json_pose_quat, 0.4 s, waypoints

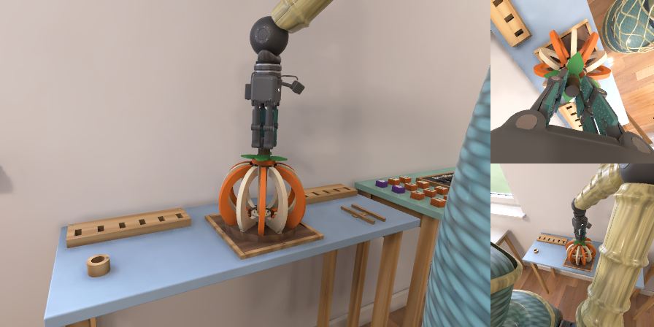R 655 -142 233, 0 0 -100, -59 80 0, 26. Camera 106 321 348, 78 -58 -24, -59 -81 3
{"arm": {"position": [0.655, -0.142, 0.233], "rotation": [0.001, -0.313, 0.950, -0.001], "gripper": 0.026}}

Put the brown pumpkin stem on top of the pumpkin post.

{"arm": {"gripper": 0.038}}
